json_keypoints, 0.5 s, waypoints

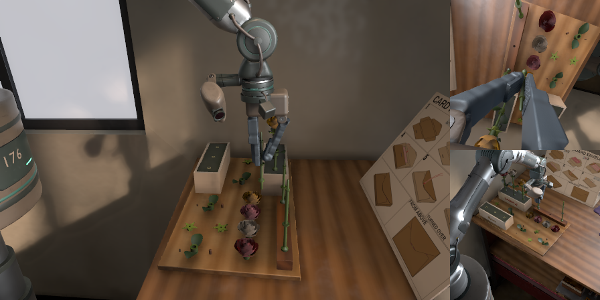R 717 -44 991, 4 -1 -100, -98 19 -4, 5. Base. Camera 630 -675 1302, 2 91 -41, 100 -4 -4
{"arm": {"points": [712.7, -42.9, 1111.0, 729.5, -46.4, 991.6, 705.4, -41.9, 990.6]}, "base": [0.0, 0.0, 0.000]}

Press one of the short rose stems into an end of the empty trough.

{"arm": {"points": [612.5, 99.7, 1123.7, 625.9, 96.7, 1004.1, 606.3, 100.4, 1003.5]}, "base": [0.1, 0.0, 0.000]}
